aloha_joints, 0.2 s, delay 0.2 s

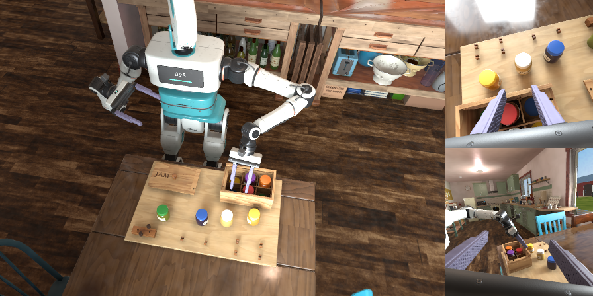R joints 10 24 18 144 -80 77 -6, 336 -89 376, 31 95 -7, 92 -31 -25, 128. L joints 77 77 -84 123 -117 63 46, 488 325 137, 50 -5 -87, -10 -99 0, 54. Torso joints 340. Base. Camera 1217 353 1325, -61 -9 -79, -17 98 2
[1.338, 1.347, -1.466, 2.145, -2.049, 1.106, 0.801, 0.42, 0.175, 0.424, 0.314, 2.511, -1.395, 1.347, -0.107, 1.00, 0.340, 0.000, 0.000, 0.000]

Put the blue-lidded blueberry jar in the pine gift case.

[1.350, 1.048, -1.445, 1.917, -1.991, 1.110, 0.630, 0.55, 0.172, 0.423, 0.314, 2.511, -1.395, 1.348, -0.111, 1.00, 0.341, 0.000, 0.000, 0.000]
